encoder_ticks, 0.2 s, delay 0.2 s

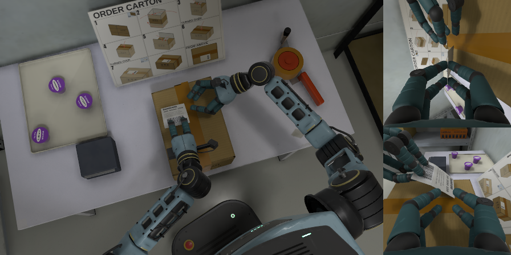R joints 11 29 -11 90 85 -69 19, 508 -144 189, 27 82 -50, 95 -31 0, 20, tips 18 -18 131, 19 18 131, -19 18 131, -19 -18 131. L joints 28 18 -73 110 -20 -69 64, 473 -58 214, 82 -26 -50, -48 15 -87, 0, tips 19 7 131, 19 -5 131, -19 -5 131, -19 7 131. Torso joints 792. Base. Camera 207 61 1250, 22 -14 -97, -54 -84 0
2175,2373,1920,3066,3017,1260,2268,20,18,-18,131,19,18,131,-19,18,131,-19,-18,131,2366,2249,1223,3295,1819,1261,2780,0,19,7,131,19,-5,131,-19,-5,131,-19,7,131,792,0,0,2048

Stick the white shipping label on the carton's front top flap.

2175,2373,1920,3067,3017,1260,2268,21,18,-18,132,19,19,131,-19,18,132,-19,-18,131,2331,2259,1204,3269,1768,1295,2817,0,19,2,128,19,2,128,-19,5,127,-19,-4,126,792,0,0,2048
